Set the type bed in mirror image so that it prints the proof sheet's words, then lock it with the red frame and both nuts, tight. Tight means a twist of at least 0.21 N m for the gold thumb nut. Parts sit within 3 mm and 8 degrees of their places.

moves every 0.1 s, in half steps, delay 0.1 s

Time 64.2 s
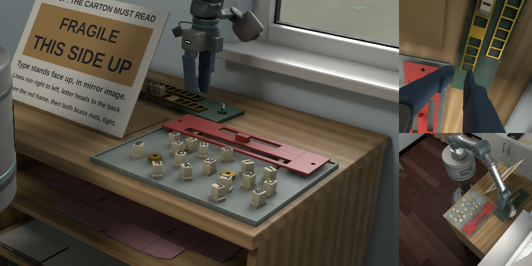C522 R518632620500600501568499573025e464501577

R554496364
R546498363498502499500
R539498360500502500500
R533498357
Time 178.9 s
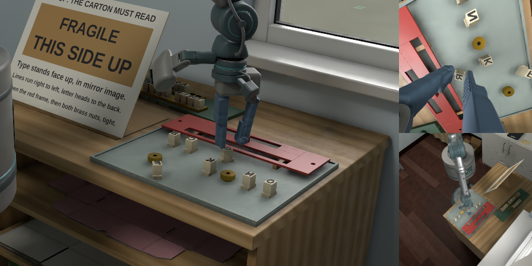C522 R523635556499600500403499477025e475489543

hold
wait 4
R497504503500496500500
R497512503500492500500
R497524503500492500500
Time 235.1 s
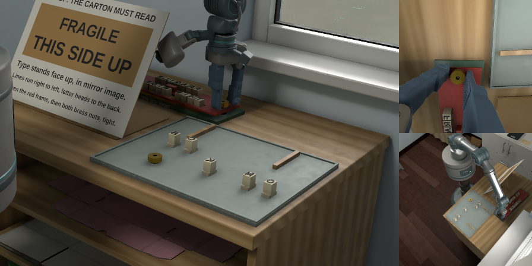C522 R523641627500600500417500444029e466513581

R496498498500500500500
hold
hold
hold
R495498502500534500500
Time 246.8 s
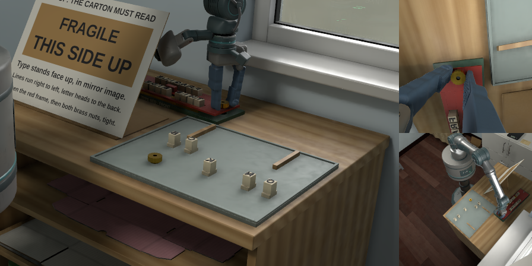C522 R522641628500600499404499470028e466514582

R499496513503620499500
R501496513503622499500
R504496511503622499500
R507496510503622499500
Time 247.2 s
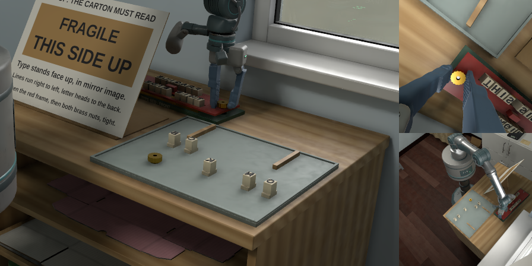C522 R523641631499600499420499560028e466516583

R510496507503622497500
R511496505502622496500
R513496501501622498500
R512496497501622498500
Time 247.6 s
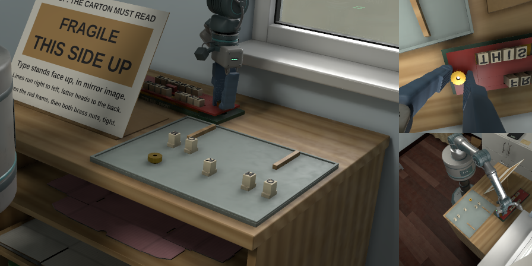C522 R525641632499600500482500598028e466519583

R513496495501622498500
R513496490501622498500
R510496487501622498500
R509496484501622498500
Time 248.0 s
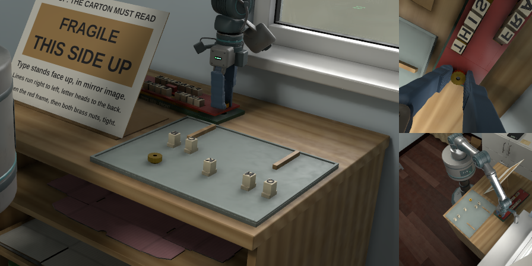C522 R528641632500600501570500571028e468520582

R506496483501622498500
R502496481498622499500
R498496479498622499500
R496496480500618500500
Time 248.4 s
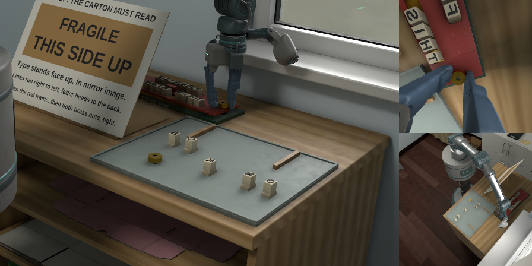C522 R529641629501600501600499494028e468519581

R493496482500606500500
R491496485499588502510
R492496488499554502507
hold
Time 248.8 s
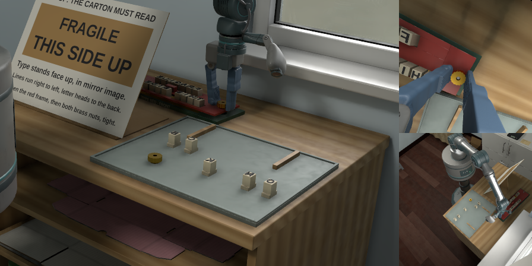C522 R529641627501600500578500437038e468517580

hold
R500496500498494499500
R503494503498466499500
R506492505500434500500
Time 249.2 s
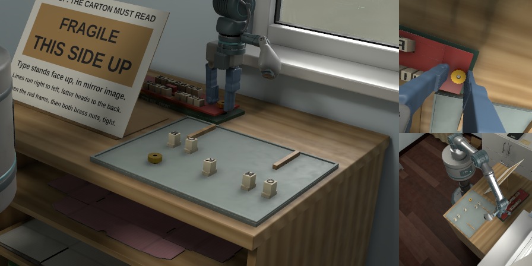C522 R529641627501600500582499443035e468517581

R505492509499404502500
R503494512500388500500
R497496516500378500500
R493496516500378500500
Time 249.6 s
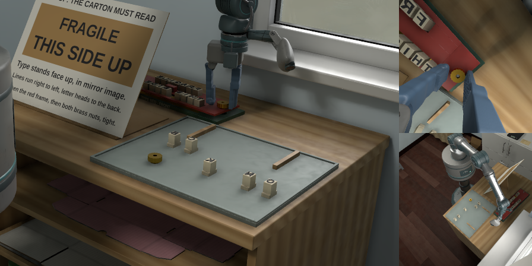C522 R530640629500600500599500513035e468519581

R489498515500378500500
R488498512500378500500
R485498509500378500500
R484496506502378501500
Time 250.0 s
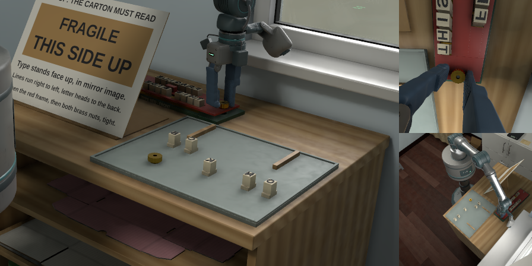C522 R528640632500600500564500577035e467520583

R481496503502378501500
R481496498500380500500
R480496495500380500500
R482496492499378502500
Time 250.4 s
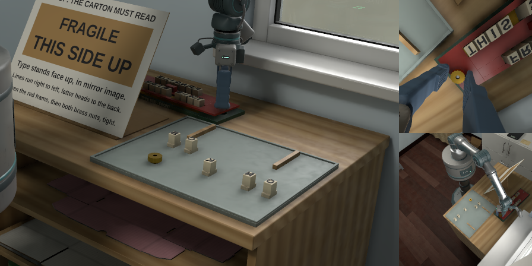C522 R524640633501600500474500597035e466517584

R483498488499378502500
R487498485499378502500
R489498484499378502500
R493498482499378502500
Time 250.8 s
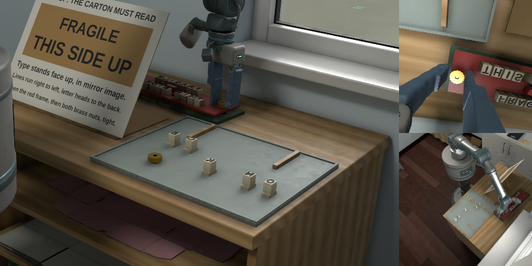C522 R522640630500600500410500544035e465514583

R496502480499380502500
R500504480500382500500
R505502485500394500500
R508498488498412499483
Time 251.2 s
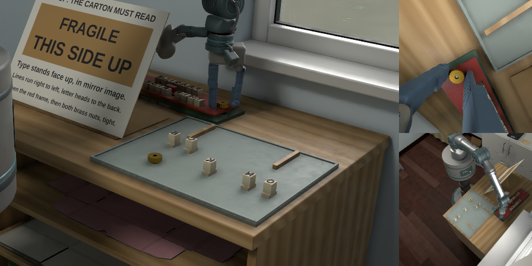C522 R522641627500600500406500465035e466513582

R505496494498446499500
R500498496
hold
hold
